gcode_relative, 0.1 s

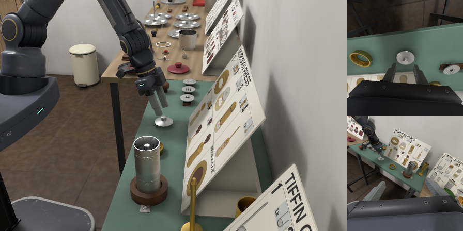R 316 -231 283, 78 45 -44, 62 -70 37, 110. L 541 186 60, 36 -1 -93, 3 100 -1, 46. Base. Camera 845 -669 567, -25 82 -51, 96 29 0

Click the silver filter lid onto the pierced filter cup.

T1 G91 G1 X0.0 Y-0.4 Z-0.1
T2 G91 G1 X1.5 Y-0.6 Z-6.2
